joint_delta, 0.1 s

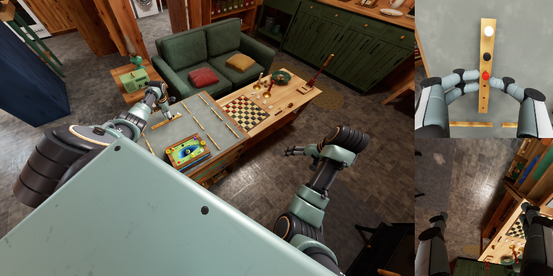R joints 22 -8 98 -8 -111 -91, 544 -195 176, 15 0 -99, 0 100 0, 126, tips 0 -75 146, 12 74 147, -12 74 147. L joints 27 38 47 34 -82 41, 486 583 45, 0 0 -100, -41 -91 1, 14, tips 0 16 130, 12 -15 131, -12 -15 131. Torso joints 780. Base. Head 32 58. Camera 112 38 757, 45 28 -85, 53 -85 0

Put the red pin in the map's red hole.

Rt500500500i500500500m500500500 L492500512502498506501t500499500i500500500m500501500 B500500500
